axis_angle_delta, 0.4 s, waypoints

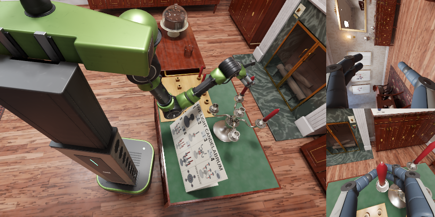R 318 -756 1138, 1 -79 -62, -99 -9 9, 11, tips 0 -13 145, 12 14 146, -12 17 146. L 501 325 1083, 95 24 -18, -17 -4 -98, 80, tips 0 49 146, 12 -48 147, -12 -48 147. Base. Camera -347 -345 1817, 53 5 -85, 12 -99 2

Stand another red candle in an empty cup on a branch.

right position: -0.1 -0.2 -0.9; rotation: 0.97 0.22 -0.01 2.8; gripper: 0.0; thumb: 0.0 0.9 -0.3; index: 0.0 -0.7 -0.2; middle: 0.0 -1.2 -0.4
left position: 0.0 0.0 0.0; rotation: -0.97 0.09 0.22 0.1; gripper: 8.0; thumb: 0.0 0.0 0.0; index: 0.0 0.0 0.0; middle: 0.0 0.0 0.0
base: 0.0 0.0 0.0
